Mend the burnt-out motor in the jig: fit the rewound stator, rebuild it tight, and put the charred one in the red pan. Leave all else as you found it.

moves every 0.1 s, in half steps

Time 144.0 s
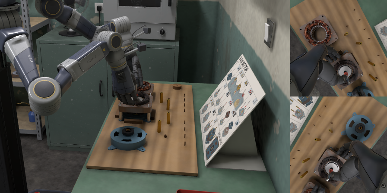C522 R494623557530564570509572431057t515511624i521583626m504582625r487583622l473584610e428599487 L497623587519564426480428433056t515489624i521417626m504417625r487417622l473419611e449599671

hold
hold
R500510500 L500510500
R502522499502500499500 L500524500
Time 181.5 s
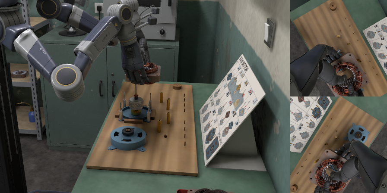C522 R503602556531569565506567426058t515511624i521582625m504586625r487584621l473584610e444591495 L504602580520569430483432428058t515489624i521417625m504415625r487417622l473415609e462590654

R459494566513494501500 L453496477483506501500
R459504566 L455508476r501514498
R472520560i500489500 L465524469
R484534553514494498500r502480497 L477536462
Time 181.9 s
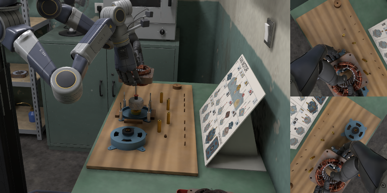C522 R496606561530570564505566425059t515511624i521583625m504586625r487583621l473584610e442594496 L498607584519568430483432429058t515489624i521417625m504415625r488416621l473415609e457595658

R492540547 L485540456i500513499
R496536545 L489534455
R495526544i500488499 L487524455
R493512544 L485510456
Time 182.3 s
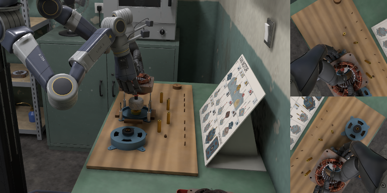C522 R496614560530570564505566425059t515511624i521583626m504586625r488583621l473584610e438599497 L498615584519568430483432429058t515489624i521417625m504415625r488417621l473415609e453600659

R492500547 Lr500515499
Rr501480497 Li499514499
R494494546 L485492456
Ri499488499
R494498546 L485498456
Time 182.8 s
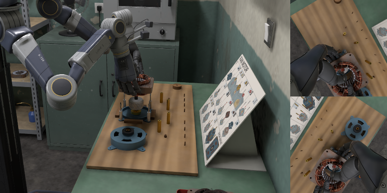C522 R496615560530571564505566425058t515511624i521582625m504586625r487583621l473584610e438600497 L498616584519568430483432429058t515489624i521417625m504415625r488417621l473415609e452601659

R494506546 L485506456r500515500
R494516546518492497500 L485514454487504499500
R492526547519492494500r502479497 L485522454486502497500
R491528545 L485524454486504497500r500516499
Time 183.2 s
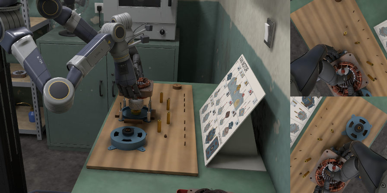C522 R496620560530569565506567426058t515511624i521582625m504586625r487583622l473584610e435603496 L498621584520569430484432428058t515489624i521417625m504415625r488416622l473415609e450604659

R492520547518492497500 L484518457486504497500
R492512547 L485512456486504497500i499515499
R492510547r501479496 L485510456
R492508547 L487508455
